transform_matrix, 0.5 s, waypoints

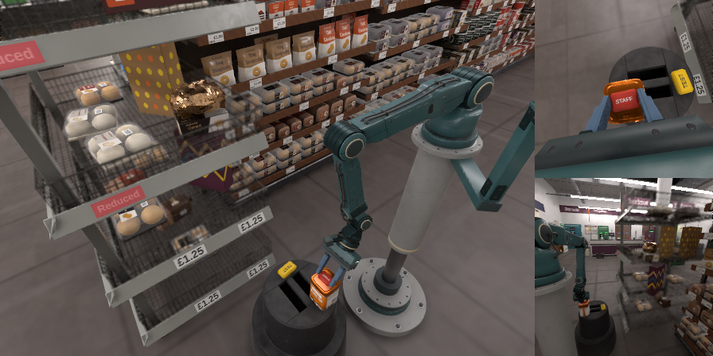R 304 260 535, 39 43 -82, 74 -67 0, 47. Camera 360 768 1363, 17 -75 -64, -98 -18 -6
matrix: 0.548 0.741 0.388 0.304 0.607 -0.671 0.425 0.260 0.576 0.003 -0.818 0.535; gripper: 0.047

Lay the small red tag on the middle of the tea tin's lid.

matrix: 0.548 0.743 0.384 0.304 0.609 -0.669 0.426 0.260 0.573 0.000 -0.820 0.534; gripper: 0.067
